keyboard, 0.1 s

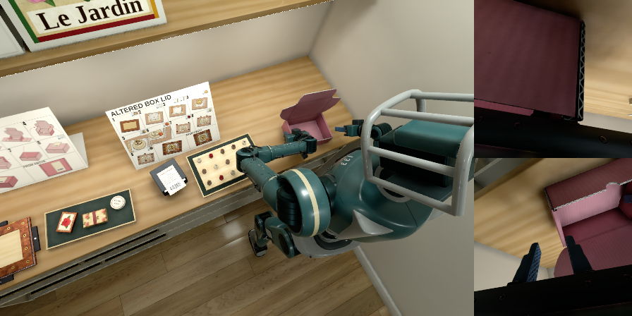R 591 929 579, -25 81 53, -96 -14 -25, 40. L 355 1026 593, -19 72 66, -96 1 -28, 9. Base. Camera 1063, 9 91 40, 100 -9 0

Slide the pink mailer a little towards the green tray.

L> a11 w1 e2 x9
